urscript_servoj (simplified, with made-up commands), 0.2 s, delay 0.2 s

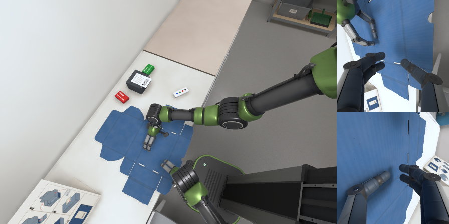R joints -14 18 57 10 -72 -80, 535 16 25, -1 76 -64, -1 64 76, 18, tips 0 -14 143, 12 21 147, -12 21 147. L joints -29 -20 112 -1 -92 14, 387 76 89, 62 -16 -77, -74 22 -64, 31, tips 0 25 145, 12 -23 147, -12 -23 147. Torso joints 805. Base. Camera 323 132 903, 21 -37 -91, -90 -43 -4
right: servoj([-0.2409, 0.3101, 0.9865, 0.1750, -1.2596, -1.3977])
right: rq_move(219)
right: set_thumb([0.000, -0.014, 0.143])
right: set_index([0.012, 0.021, 0.147])
right: set_middle([-0.012, 0.021, 0.147])
left: servoj([-0.5145, -0.3429, 1.9476, -0.0149, -1.6119, 0.2374])
left: rq_move(192)
left: set_thumb([0.000, 0.025, 0.145])
left: set_index([0.012, -0.023, 0.147])
left: set_middle([-0.012, -0.023, 0.147])
set_torso([0.805])
set_base([0.000, 0.000, 0.0000])

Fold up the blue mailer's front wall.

right: servoj([-0.2423, 0.3139, 0.9688, 0.1780, -1.2494, -1.3987])
right: rq_move(182)
right: set_thumb([0.000, -0.032, 0.147])
left: servoj([-0.9273, -0.3422, 1.8005, -0.0984, -1.4255, 0.9987])
left: rq_move(191)
left: set_index([0.012, -0.024, 0.147])
left: set_middle([-0.012, -0.024, 0.147])
set_base([0.000, 0.000, 0.0002])
